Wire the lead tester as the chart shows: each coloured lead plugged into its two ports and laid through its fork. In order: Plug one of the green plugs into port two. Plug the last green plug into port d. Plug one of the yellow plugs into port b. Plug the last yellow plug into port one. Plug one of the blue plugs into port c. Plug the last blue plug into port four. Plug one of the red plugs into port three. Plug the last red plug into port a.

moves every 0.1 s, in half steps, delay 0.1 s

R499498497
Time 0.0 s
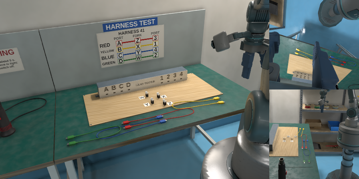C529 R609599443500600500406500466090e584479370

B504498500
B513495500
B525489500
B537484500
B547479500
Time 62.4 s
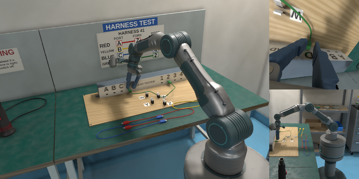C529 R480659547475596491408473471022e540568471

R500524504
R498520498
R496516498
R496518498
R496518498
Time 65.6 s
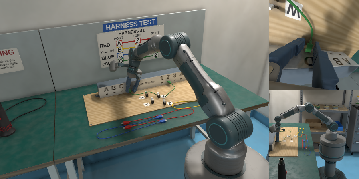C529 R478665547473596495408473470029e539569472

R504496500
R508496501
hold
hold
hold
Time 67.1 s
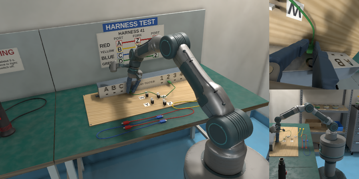C529 R479666547473596495408473471017e539569472

R507494477
R504492471498496500500
R495484474496484499500
R487482477489468495500
R480476475485446491500
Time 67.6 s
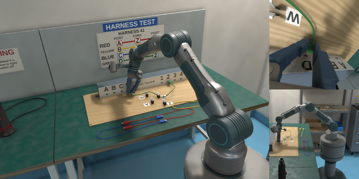C529 R479664542475596491411473464017e539566470

R476476470484428490500
R478482469493418495500
R484492472501416504500
R488502474506420514500
R494512477509428523500
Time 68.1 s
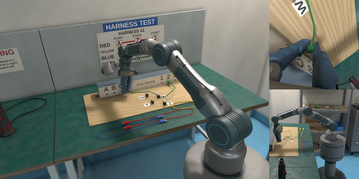C529 R473660536490596475451473417017e531577474

R497522476509436532500
R501524477506442536500
R503520472503444526500
R502514466501442512500
R503510457501442494500
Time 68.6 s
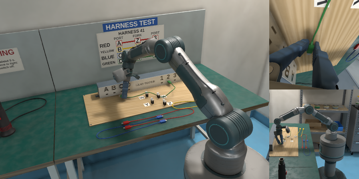C529 R472666529481594472509474404017e533573472

R505506454502444483500
R508502459508454476500
R510500465510466473500
R510502477508480479500
R506506488504490488500
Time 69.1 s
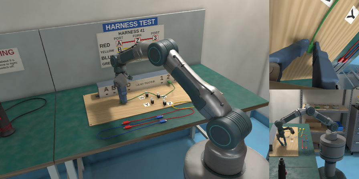C529 R474668519508596474543473414017e525574467

R504504496502496496500
hold
hold
hold
R502498498500500500510
R502498498500500500504
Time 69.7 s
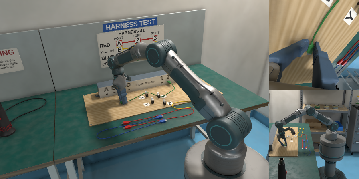C529 R474669519512596476544473415017e523574466

hold
hold
hold
hold
R510478501
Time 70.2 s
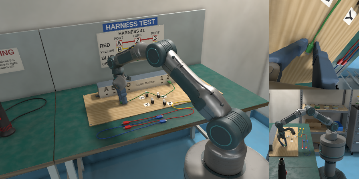C529 R474669519512596476544473415021e523574465

R514454503500500500519
R512428503
R504426498
R494454494
R489490489
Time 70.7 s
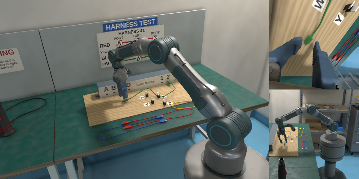C529 R475657519512596476544473414040e526570464

R491512489
R496512494
R502506498
hold
hold
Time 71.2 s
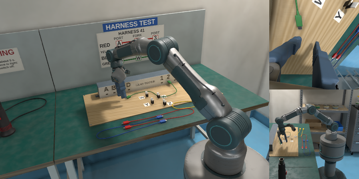C529 R473658518513596476544473415040e525570463

hold
hold
R515496521500488500500
R529494546500476500500
R538494564500468500500
R537494562502468500500
